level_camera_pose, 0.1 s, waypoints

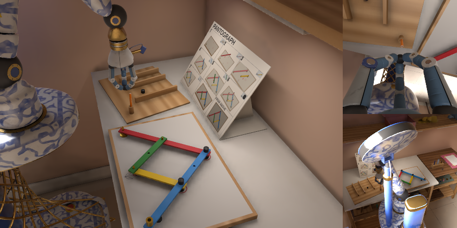R -182 566 911, 0 100 0, 9 0 -100, 12, tips 0 -14 146, 13 7 146, -12 6 147. Base. Camera 705, -1 61 79, 100 2 0
R454642478500600500509500400012t500500500i500500500m500500500 B500500500

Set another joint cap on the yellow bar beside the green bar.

R458642457500600499538499408000t500508496i489493494m511494494 B501501500
